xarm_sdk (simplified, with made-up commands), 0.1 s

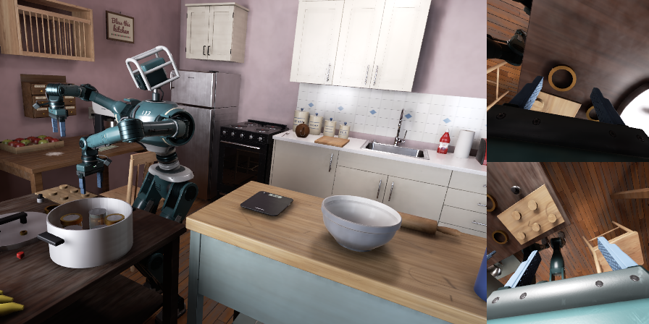R 398 -299 287, -1 0 -100, 0 -100 0, 100. L 390 53 91, 0 0 -100, 92 39 0, 84. Base. Camera 923 1426 633, -72 -64 -27, -68 73 8
right.set_servo_cartesian([398.2, -299.3, 286.5, 179.8, 0.7, 0.0])
right.set_gripper_position(770)
left.set_servo_cartesian([390.0, 52.5, 91.4, -179.9, -0.3, 112.7])
left.set_gripper_position(649)
base.move(0.0, 0.0, 0.0)

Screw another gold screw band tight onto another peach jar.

right.set_servo_cartesian([398.1, -299.1, 286.5, 179.9, 0.7, 0.0])
left.set_servo_cartesian([387.4, 33.6, 76.2, -179.9, -0.1, 122.0])
base.move(0.1, -0.1, 0.0)
